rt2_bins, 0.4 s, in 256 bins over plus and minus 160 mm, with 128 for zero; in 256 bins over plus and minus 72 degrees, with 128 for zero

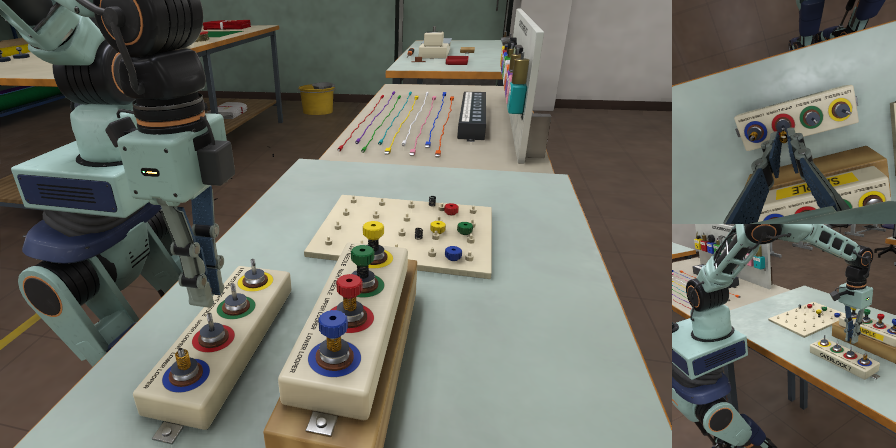R 387 -326 974, 1 0 -100, -1 100 0, 13. Base. Camera 661 -720 1277, -26 85 -46, 96 27 -3

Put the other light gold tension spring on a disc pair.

0 127 128 119 128 128 128 235 128 128 128
